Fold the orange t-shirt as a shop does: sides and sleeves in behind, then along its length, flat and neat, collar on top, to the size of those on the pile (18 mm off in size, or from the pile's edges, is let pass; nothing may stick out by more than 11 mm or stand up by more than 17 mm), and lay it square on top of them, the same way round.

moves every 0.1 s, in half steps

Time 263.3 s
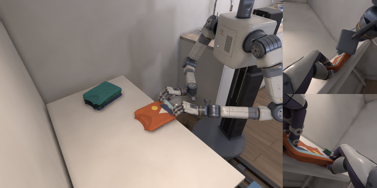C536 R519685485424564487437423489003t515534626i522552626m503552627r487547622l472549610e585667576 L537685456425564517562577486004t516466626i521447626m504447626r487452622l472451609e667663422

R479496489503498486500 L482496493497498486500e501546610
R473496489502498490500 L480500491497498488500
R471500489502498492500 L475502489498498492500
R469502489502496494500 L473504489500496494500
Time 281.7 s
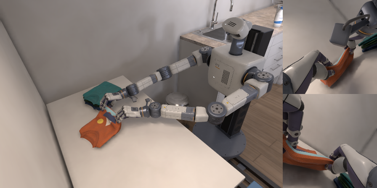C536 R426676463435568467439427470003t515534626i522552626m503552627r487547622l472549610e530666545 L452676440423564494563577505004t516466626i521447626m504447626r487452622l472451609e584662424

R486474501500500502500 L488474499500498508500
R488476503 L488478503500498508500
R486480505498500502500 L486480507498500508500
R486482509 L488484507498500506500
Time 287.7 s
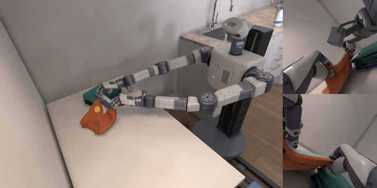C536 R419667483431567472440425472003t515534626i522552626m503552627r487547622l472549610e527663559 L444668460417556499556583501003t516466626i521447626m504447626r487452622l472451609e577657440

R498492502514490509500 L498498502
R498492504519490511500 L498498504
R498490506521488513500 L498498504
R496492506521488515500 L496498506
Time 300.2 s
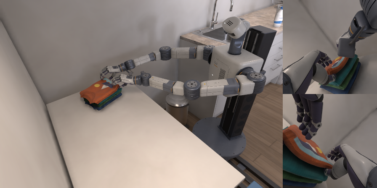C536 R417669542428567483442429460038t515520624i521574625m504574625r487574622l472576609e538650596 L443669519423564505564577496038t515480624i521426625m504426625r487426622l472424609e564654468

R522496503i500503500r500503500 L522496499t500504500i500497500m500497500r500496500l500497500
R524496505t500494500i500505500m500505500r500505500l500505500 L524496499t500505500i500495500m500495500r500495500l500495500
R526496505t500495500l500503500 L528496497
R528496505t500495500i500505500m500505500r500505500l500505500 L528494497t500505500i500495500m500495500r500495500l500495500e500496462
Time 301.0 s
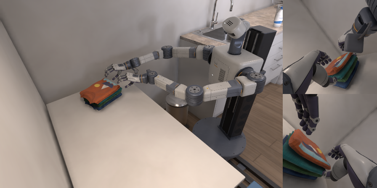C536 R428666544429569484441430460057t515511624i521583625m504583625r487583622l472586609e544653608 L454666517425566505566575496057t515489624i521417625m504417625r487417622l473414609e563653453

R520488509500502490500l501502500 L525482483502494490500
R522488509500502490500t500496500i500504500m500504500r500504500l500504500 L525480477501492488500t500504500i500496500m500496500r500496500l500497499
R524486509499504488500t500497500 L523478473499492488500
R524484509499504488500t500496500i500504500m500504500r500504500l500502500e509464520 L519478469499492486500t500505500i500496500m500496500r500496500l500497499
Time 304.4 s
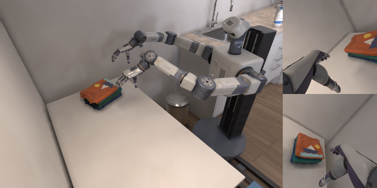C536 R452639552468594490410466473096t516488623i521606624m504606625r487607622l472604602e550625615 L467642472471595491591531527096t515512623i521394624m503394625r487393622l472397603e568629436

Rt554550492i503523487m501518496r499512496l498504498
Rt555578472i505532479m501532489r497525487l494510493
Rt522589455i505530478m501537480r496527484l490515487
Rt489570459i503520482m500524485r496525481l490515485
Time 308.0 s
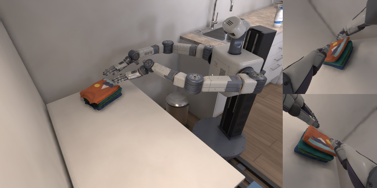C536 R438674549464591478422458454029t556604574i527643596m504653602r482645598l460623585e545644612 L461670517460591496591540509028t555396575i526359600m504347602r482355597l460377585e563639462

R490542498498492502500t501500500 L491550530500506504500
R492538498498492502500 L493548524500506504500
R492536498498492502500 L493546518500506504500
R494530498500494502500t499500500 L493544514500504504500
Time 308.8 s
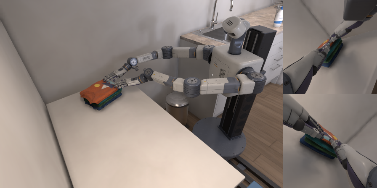C536 R435687548464590474427456448030t556603574i527643596m504653602r482645598l460623585e544654608 L458687524456590499590544503028t555396575i526359600m504347602r482355597l460377585e563650468

Rt499501500
Rt501500500 Li500500499
Rt501500500 Li501499498
Rt500500501 Li501499498
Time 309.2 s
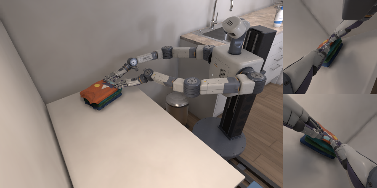C536 R435687548464589474427455448029t557604574i527643596m504653602r482645597l460623585e544654608 L458687524456590499590544503028t555396575i526360601m504347602r482355597l460377585e563650469

Rt499500500 Li501495492
Li501494491
R498502500 L500502500i501495491
R498506500 L500506500i500499498
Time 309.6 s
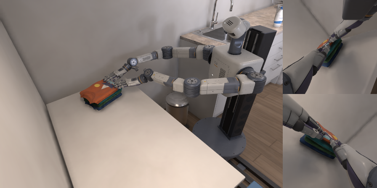C536 R435687548464589474427455448029t555604574i527643596m504653602r482645597l460623585e544654608 L458687524456590499590544503030t555396575i527355595m504347602r482355597l460377585e563650468

R500510500 L500508500i500501500
R500510500 L500508500i500501502
R500510500 L500508500
R500512500 L500510500
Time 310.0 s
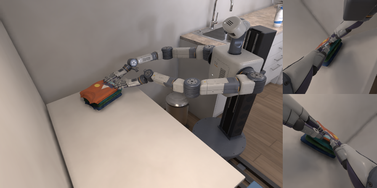C536 R435689548463589474427455448030t555604574i527643596m504654601r482645597l460623585e544655608 L458688524455590499589545503030t555396575i527356596m504346602r482355597l460377585e563651469

R500512500 L500510500
R500512500i500500501 L500510500r500501501
R500512500r500499501
R500512500i500499502m500498502 L498508500m500502502
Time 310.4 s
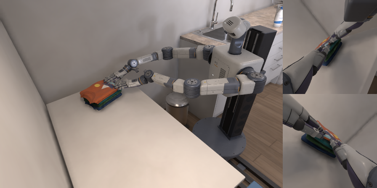C536 R435690548463589474428454448031t555604574i527645595m504655600r482646596l460623585e544656608 L458689524455589499589545503031t555396575i527355595m504345600r482354596l460377585e563651469

Rr500498502 L498508500i499502502
R498512500i500498503m500497503r500497503 Lr501502502
R498514500 L500510500m500503503r501502503
Ri500497503m500497504 Li500502503
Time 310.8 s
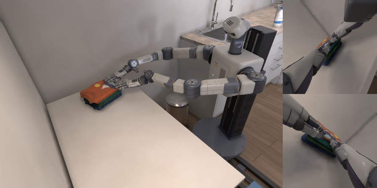C536 R435690548462589473428454448031t555604574i527645596m504654600r482646596l460623585e544656608 L458689524455589499589545503031t555396575i527355595m504345600r482354596l460377585e563652469

R500514500i500499501r500497503 Li500503503m500503504r501503503
Ri500498502r500497504 Li500503504m501504504r501503504
R500516500502498496500i500497503m500496504 L498510500i500503504m501504505r501503504
Ri500496504r501496504 Lr501504504
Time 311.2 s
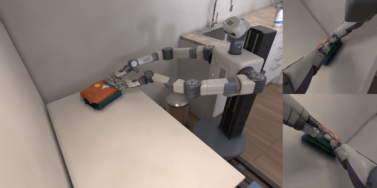C536 R435690548462588473428453448031t555604574i527645595m504654601r482646596l460623585e544656608 L458689524454589499589546503031t555396575i527356596m504345600r482354597l460377585e563652469

Rm501496505r501496504 Li499504504m500504505
Ri500496504r501496504 Li499503503
Rm501496505r501496505 Li499503503
Lm500505505
Ri500497504m501495505 Li500504503
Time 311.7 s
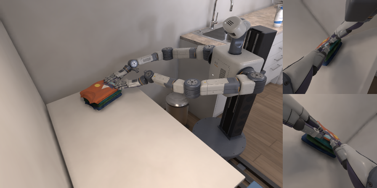C536 R435690548462588473428453448030t555604574i527644596m504654602r482645597l460623585e544657608 L458689524454589499589546503030t555396575i527356596m504346601r482355597l460377585e563652469

R500514500 L500508500500500496500i500504504
Ri500496505
R500512500r501496505 Lr500503504
L498508500m501504505
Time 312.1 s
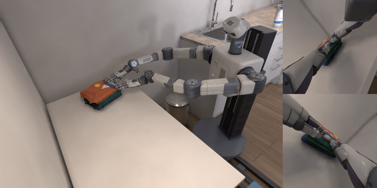C536 R435690548462588472428453448029t555604574i527643597m504653602r482645597l460623585e544656608 L458689524454589498589546503029t555396575i527357597m504347601r482355597l460377585e563652468

R500514502 L500506502
R498514504504498496500i500497503m501496504 L500506506500498496500i499503503
R498512506 L500508508
R500512506502496496500r501497503 L500508510500498496500i499502503r501503503
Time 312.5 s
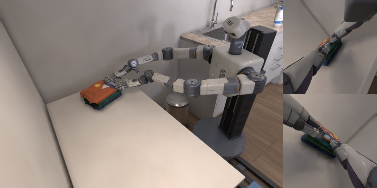C536 R435689549462588473429453448029t555604574i527643598m505653603r482644599l460623585e544657608 L458689524454589498589546503029t555396575i526357597m504347602r482355598l460377585e564652470

R500514508i500498503m501497503 L503508512502498496500
R498512510504496496500 L503508514502496496500i500502503
R498512510504496496500i500498503 L503506514i500502502
R498512510502496496500i499498502m500497503r500497503 L503506514500498496500r501502502
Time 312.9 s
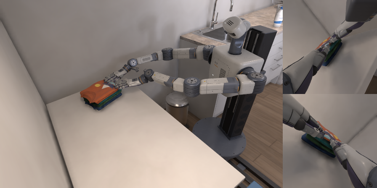C536 R435689550463588472430453445029t555604574i528643597m505653602r483644598l460623585e544657608 L459689526454589497589546506029t555396575i526357598m504347602r482356598l460377585e564652472

R498512510i499497502r500497502 L503508514500498496500i501501501
R498512510502498496500m499498503 L503508514r502502502
R499512512502498496500i498497502 L503506514500500498500
Ri498497502 Lm502504504
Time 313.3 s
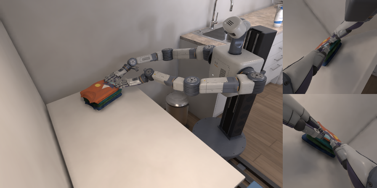C536 R435689550464588471432453444029t555604574i527642599m505653603r483643598l460623585e544658607 L459689527455589497589546508029t555396575i526358598m504347602r482355598l460377585e564652474

R498512508502500496500i498497501r499498502 L500506508498500496500i501500500
Li500499499
Ri499499498 Li500499498m502503503
Ri499500498m498498502
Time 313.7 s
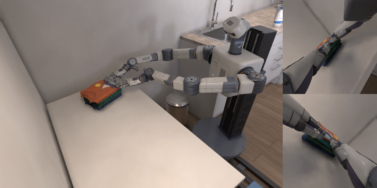C536 R435689551464589471432454443029t555604574i526642597m505653603r483644598l460623585e544658607 L459689528455589495589545508029t555396575i527357598m504347602r483356598l460377585e564652476

R498512506i499501499r499498503 Lm503503503r501502502
Rm498498502
Ri500500501r498499503
Ri500499502
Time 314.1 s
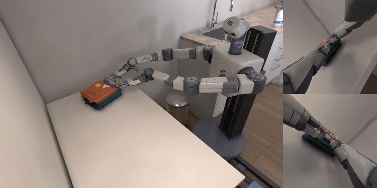C536 R435689551464589471432454443030t555604574i526644595m504654602r483645597l460623585e544658607 L459689528455589495589545508029t555396575i527357597m504347602r482355597l460377585e564652476

Ri500498503
Ri500497504r499498502
Ri500498503
R496502504502502496500r499498502 L498496504
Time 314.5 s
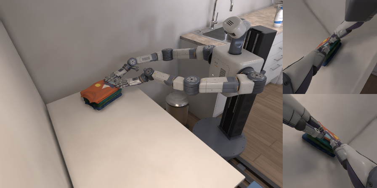C536 R435689551464589471432454443030t555604574i527644596m504654602r482645597l460623585e544658607 L459689528455589495589545508029t555396575i527357597m504347602r482355597l460377585e564652476

R496494504502504494500 L498482502502500496500
R498484504502508494500 L500468498r501501502
R498474502504508494500 L500460492500500496500m501501502
R500464500504508494500 L501452484500500496500m499498499r499499499
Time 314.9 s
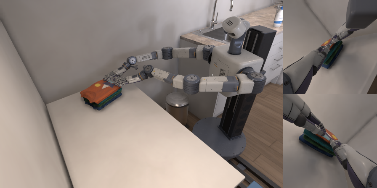C536 R435685552466590474428457446028t555604574i527642598m503652604r482643599l460623585e544655608 L459682527457590496590543509028t555396575i527357597m506349605r483356599l460377585e564649475

R500460496502510494500i500501499m500501499r500501499 L501448478500498494500m498497497r499499498
R502456498502510494500m501502498r501501498 L503448468
R502454498504510494500 L504448464502498496500m499498497
R502452498504510494500 L504450454502496494500m500497497
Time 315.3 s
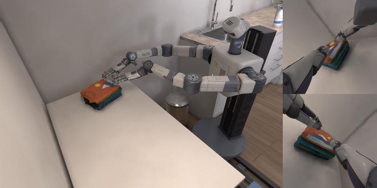C536 R435676551468592478422461450029t555604574i527643597m504653602r482644598l460623585e543648608 L460671520460592496591540511028t555396575i527357597m505349605r483356597l460377585e563643469

R502450496504510494500 L504450450502496494500e498470458
R504450496504512494500 L503454444500498494500e502470450
R506446496504512494500 L505456440500498494500m500499498e504464446
R506446496504512494500 L505460436500498494500m500500499e504458450
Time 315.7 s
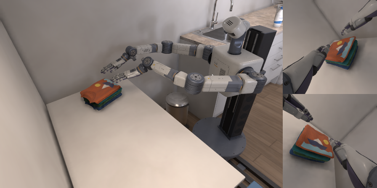C536 R436666551470594483417466456029t555604574i527643597m504653602r482644597l460623585e543641607 L461662508464593495592536512030t555396575i527357597m505346601r482355597l460377585e563637459

R506446496504512494500e502460492 L505462436502498494500m500501500
R506450496504512494500e497460488 L505464434502498494500
R508448496504510494500e502460490 L507466436502496494500
R508452496504510494500e501466488 L507472438500496494500
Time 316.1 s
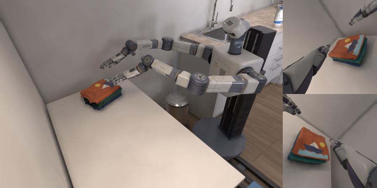C536 R438655550474596488412471462029t555604574i527643597m504653602r482644597l460623585e542633605 L463655495468595496594532515029t555396575i527357597m505347602r482355597l460377585e564631449

R508452496502510494500e499472486 L505474438500498494500
R508456496502510496500 L505476442500498496500
R508460496504510496500 L505478444502498496500
R508464496504508496500 L506482450502498496500
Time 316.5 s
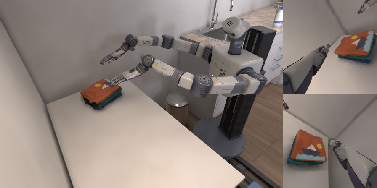C536 R440646549476597491409475468029t555604574i527643597m504653602r482644597l460623585e542627602 L464650483471596496594529516029t555396575i527357597m505347602r482355597l460377585e566629441

R508466496502508496500 L504484454500498496500
R506472496502506496500 L502486462500498496500
R506476498502506496500 L503488468
R504486500 L501494478
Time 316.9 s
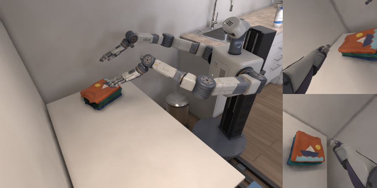C536 R441641549478597494407477472029t555604574i527643597m504653602r482644597l460623585e542624599 L465647475473596495595527517029t555396575i527357597m505347602r482355597l460377585e568628436

L502498492
L500500500
hold
hold
hold
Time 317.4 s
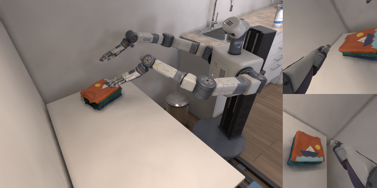C536 R441640549478597494407477472029t555604574i527643597m504653602r482644597l460623585e542623599 L465647475473596495595527517029t555396575i527357597m505347602r482355597l460377585e568628435

hold
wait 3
R498504490500498502500
R497508480500496502500
R497512472498494502500
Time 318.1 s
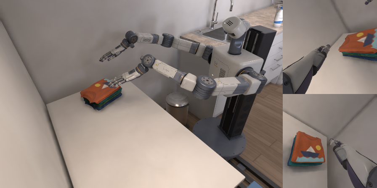C536 R441641547478597493407477471029t555604574i527643597m504653602r482644597l460623585e542624598 L465647475473596495595527517029t555396575i527357597m505347602r482355597l460377585e568628435

R495514468498494502500
R494518464498492504500
R494520460498492504500
R494522458498492504500
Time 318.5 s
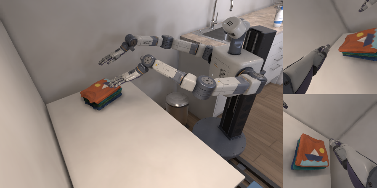C536 R440645540476597491409474467029t555604574i527643597m504653602r482644597l460623585e540626596 L465647475473596495595527517029t555396575i527357597m505347602r482355597l460377585e568628435

R494526456498490504500e491510482
R492528454496490506500e493510484
R492534454496490506500
R492538454496488504500
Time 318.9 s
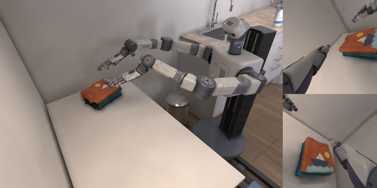C536 R438650530473595487413470461029t555604574i527643597m504653602r482644597l460623585e539629592 L465647475473596495595527517029t555396575i527357597m505347602r482355597l460377585e568628435

R492538454498488504500
R492542456498488506500
R492544456496488506500
R490548462496490506500
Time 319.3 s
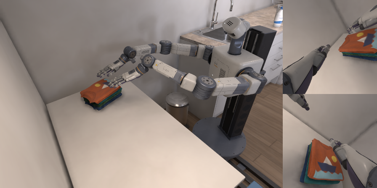C536 R437659521471594483418467454029t555604574i527643597m504653602r482644597l460623585e537634588 L465647475473596495595527517029t555396575i527357597m505347602r482355597l460377585e568628435

R490548462496490506500
R492550466496488506500
R493548470496488504500
R493550474498490504500
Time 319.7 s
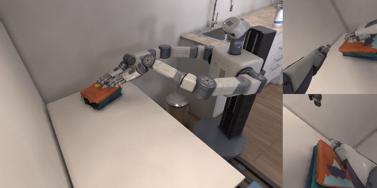C536 R435669514469593478423462448029t555604574i527643597m504653602r482644597l460623585e535641583 L465647475473596495595527517029t555396575i527357597m505347602r482355597l460377585e568628435

R493550476498490504500
R495546478498490504500
R495542484498492504500
R495540488498492504500
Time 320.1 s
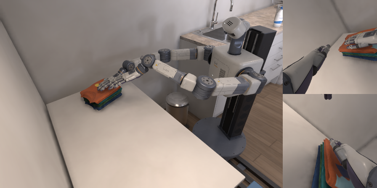C536 R434678509468592475428460444029t555604574i527643597m504653602r482644597l460623585e535648579 L465647475473596495595527517029t555396575i527357597m505347602r482355597l460377585e568628435

R495538488496494504500e499520488
R496532492498494504500e497514488
R496526494e501516488
R498514496
